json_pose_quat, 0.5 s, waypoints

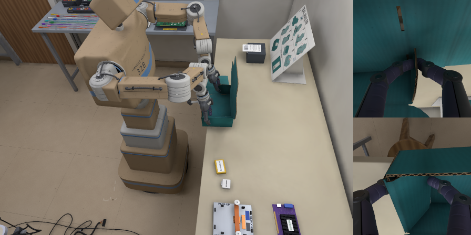R 432 -117 842, 22 -7 -97, 6 100 -6, 48, tips 0 -32 145, 0 33 146. L 474 108 835, 38 2 -92, -2 100 1, 0, tips 0 11 145, 0 -2 142. Base. Camera 471 -892 1822, -17 61 -78, 98 16 -9
{"right": {"position": [0.432, -0.117, 0.842], "rotation": [0.111, 0.025, 0.993, -0.035], "gripper": 0.048, "thumb": [0.000, -0.032, 0.145], "index": [0.000, 0.033, 0.146]}, "left": {"position": [0.474, 0.108, 0.835], "rotation": [0.195, -0.008, 0.981, 0.006], "gripper": 0.000, "thumb": [0.000, 0.011, 0.145], "index": [0.000, -0.002, 0.142]}, "base": [0.000, 0.000, 0.000]}

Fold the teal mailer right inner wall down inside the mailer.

{"right": {"position": [0.436, -0.121, 0.835], "rotation": [0.116, -0.025, 0.992, -0.033], "gripper": 0.023, "thumb": [0.000, -0.022, 0.144], "index": [0.000, 0.021, 0.144]}, "left": {"position": [0.474, 0.107, 0.832], "rotation": [0.191, -0.009, 0.982, 0.005], "thumb": [0.000, -0.007, 0.135], "index": [0.000, 0.017, 0.132]}}
